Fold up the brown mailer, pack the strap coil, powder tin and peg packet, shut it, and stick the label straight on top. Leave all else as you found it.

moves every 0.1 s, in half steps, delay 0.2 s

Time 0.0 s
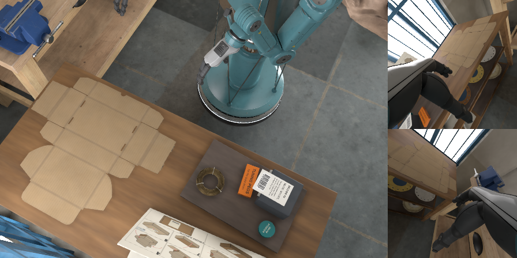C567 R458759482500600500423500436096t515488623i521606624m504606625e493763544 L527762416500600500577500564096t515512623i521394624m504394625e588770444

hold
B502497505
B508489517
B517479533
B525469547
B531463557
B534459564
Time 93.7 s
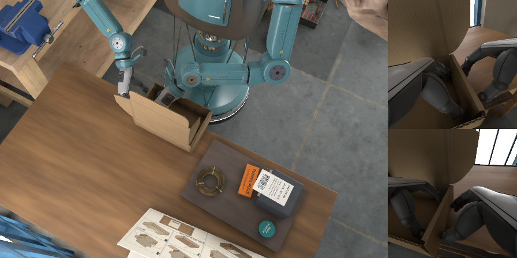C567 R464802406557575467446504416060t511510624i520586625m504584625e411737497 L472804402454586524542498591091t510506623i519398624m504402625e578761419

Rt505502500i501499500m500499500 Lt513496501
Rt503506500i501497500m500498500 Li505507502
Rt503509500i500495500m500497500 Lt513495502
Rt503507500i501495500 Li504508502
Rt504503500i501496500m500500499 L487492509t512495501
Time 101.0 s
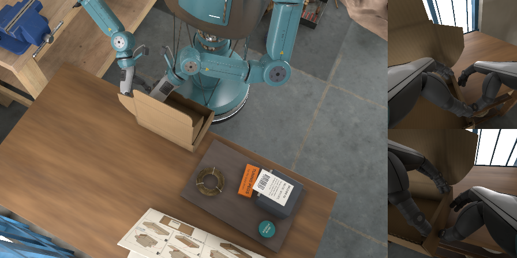C567 R466801407557575467447504415060t515510624i521584625m504584625e411737497 L472790404457588522543499590089t519506625i522402626m504402625e577757415

Rt502498500 Lt490496500i497500500
Lt489495500
Li496500501
Lt488495499
L504526500
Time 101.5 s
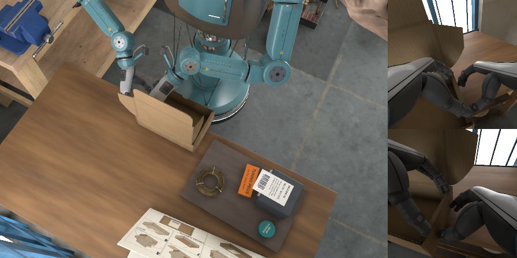C567 R466801407557575467447504415060t515509624i521584625m504584625e411737497 L472790405457587522543498590089t518506625i521401625m504402625e577757415

L502518500t488495499i498501500
R498500500 L504506500
R490498503t501499500 L510494497
R481494509502502502500t500501500 L519482489i499502500e515490485
R479492511t499501500 L521472489t502501501i501501500
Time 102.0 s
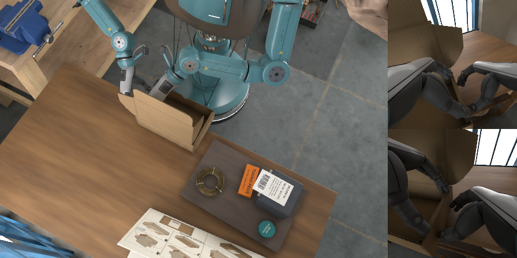C567 R465801408558575467447504415061t516508624i521584625m504584625e411736498 L472789405458588522543498590087t511504624i519401626m504402625e577757415

R481494511502500502500 L519476489t508503501i502500500
R488496507 L510488493t508503501i502499500
hold
L500500500t502501500
hold
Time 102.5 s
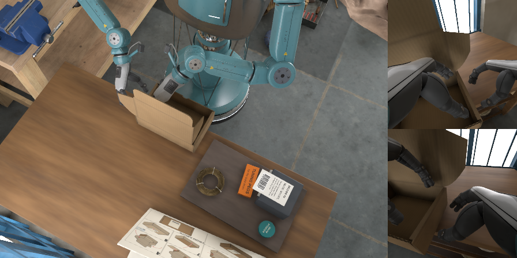C567 R461800410556576468446504416061t515509624i521584625m504584625e409734500 L477785402458588521543498590088t514504625i521402626m504402625e580755412

L502500498
L515506491500506502500
L529512482500512502500
L540520474498516504500
L546528471498520506500
L546538473496520506500
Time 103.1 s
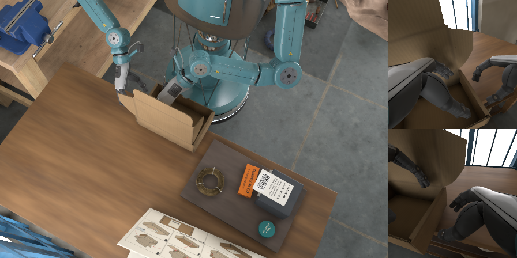C567 R461800410556576468446504416061t515509624i521584625m504584625e409734500 L482787399459588524549500587088t515505624i521402626m504402625e587753410

L540548474496520506500
L531550480496518506500
L523546483498512506500
L507538482
L493530478500502500500e485496489
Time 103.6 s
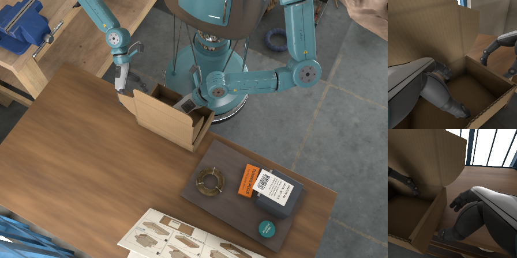C567 R461800410556576468446504416061t515509624i521584625m504584625e409734500 L492799393458587528563506578088t515505624i521402626m504402625e599749409

L482514471e475490483
L480504463e473488480
L478500461e471488480
L478500459
L476500459
